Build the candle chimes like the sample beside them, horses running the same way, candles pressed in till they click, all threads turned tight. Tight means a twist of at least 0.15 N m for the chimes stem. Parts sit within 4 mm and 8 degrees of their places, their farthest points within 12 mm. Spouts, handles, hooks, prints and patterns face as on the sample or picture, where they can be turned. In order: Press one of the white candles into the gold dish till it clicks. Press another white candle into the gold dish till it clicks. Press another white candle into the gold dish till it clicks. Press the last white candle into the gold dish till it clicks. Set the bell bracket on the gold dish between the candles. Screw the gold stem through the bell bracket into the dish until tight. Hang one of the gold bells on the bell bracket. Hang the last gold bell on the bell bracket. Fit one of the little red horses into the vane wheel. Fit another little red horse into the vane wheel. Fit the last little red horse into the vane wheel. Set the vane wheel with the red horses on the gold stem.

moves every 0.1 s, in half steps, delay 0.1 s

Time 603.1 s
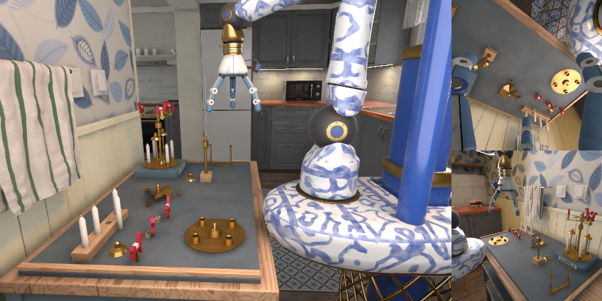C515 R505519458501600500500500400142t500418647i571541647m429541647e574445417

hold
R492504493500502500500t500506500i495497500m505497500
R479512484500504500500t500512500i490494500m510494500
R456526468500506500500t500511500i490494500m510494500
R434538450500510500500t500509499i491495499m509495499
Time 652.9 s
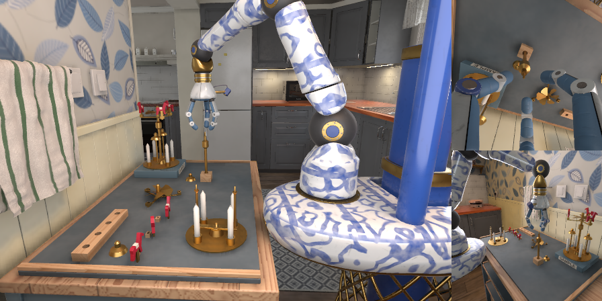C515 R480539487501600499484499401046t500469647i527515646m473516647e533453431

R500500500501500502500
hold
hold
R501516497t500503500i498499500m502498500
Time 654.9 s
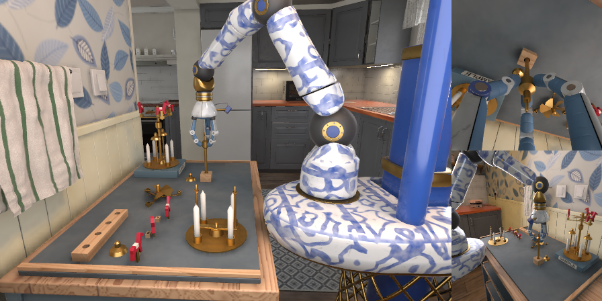C515 R480554488500600500484500401021t500482647i516509647m484509647e528455433

Rt500512494i485491491m515491491
R500496500t500511495i486492493m513492493
R500480500i487493493m513493493
R500462500
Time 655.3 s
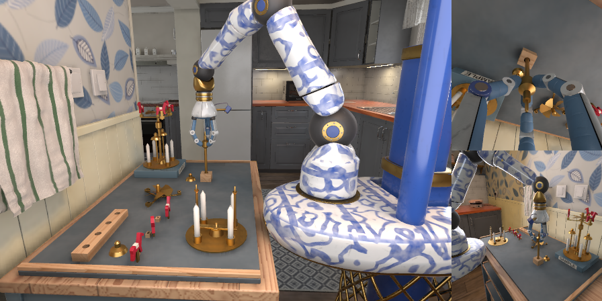C515 R480554488500600500484500401019t500483646i515509646m485508646e528455433

R502446499t500510495i487492493m512493493
R501438495500498500500
R502440476500490500500
R506452450500480500500
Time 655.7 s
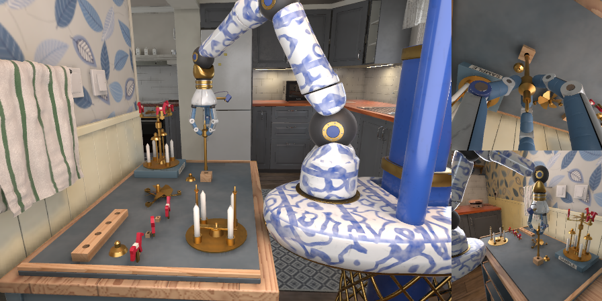C515 R480542487500600500485500401019t500483646i515509646m485508646e532453431

R512464420500466500500t500511495m513493493
R515474394499454498500i486491492m514492492
R518482379499448498500
R519490376499446498500
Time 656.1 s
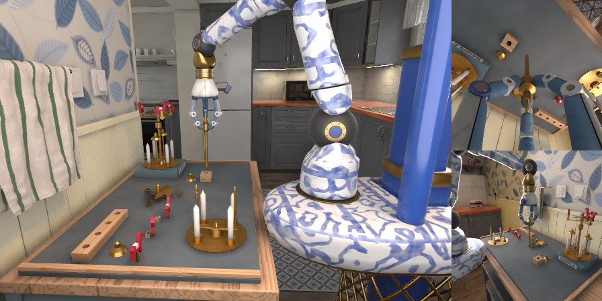C515 R483536469500600500512500401019t500483646i515509646m486508646e544448424

R517496377500446500500
R518500374499446498500
R518502374499446498500
R518504374497446499500
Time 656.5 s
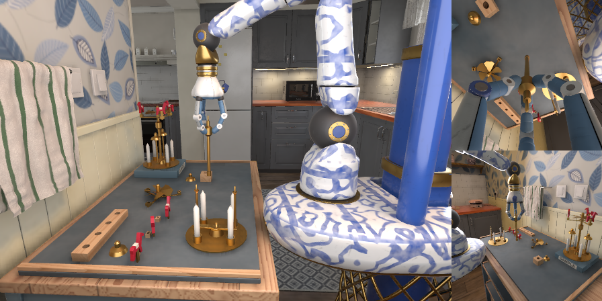C515 R487535443500600501549501413019t500483646i515509646m486508646e559445418

R518508374497446499500
R518510374497446499500
R516514375497446499500
R515516378497448499500
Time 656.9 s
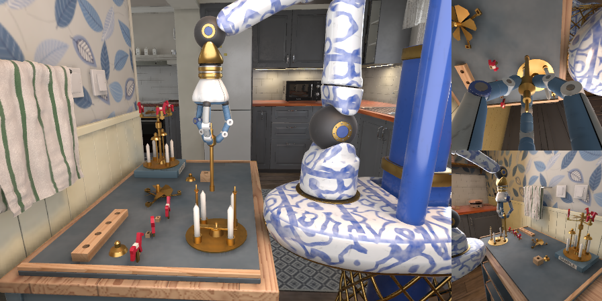C515 R491537416500600501579500438019t500483646i515509646m486508646e566445416

R514520393497454499500
R514522411498462501500
R509522444498476501500
R505520472497488499500
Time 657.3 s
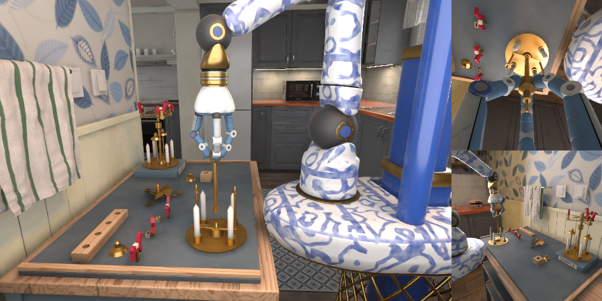C515 R494541396499600501594501466019t500483646i515509646m486508646e566445415

R499512491
R499504498
R500500500
hold
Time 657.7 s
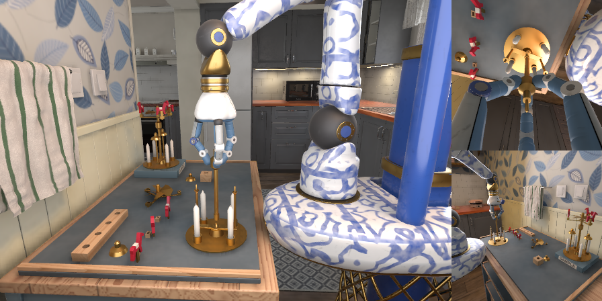C515 R494543394500600500595500468019t500483646i515509646m486508646e564445415

hold
R500502500
R500504500
R500510500501500502500
R501512502
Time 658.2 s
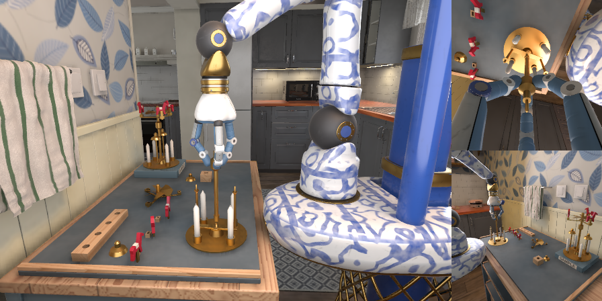C515 R494544394500600499595500468019t500483646i515509646m486508646e564445415

R501508502500502500500
R500504500500498500500
R500504500500476500500
R500508500500452500500
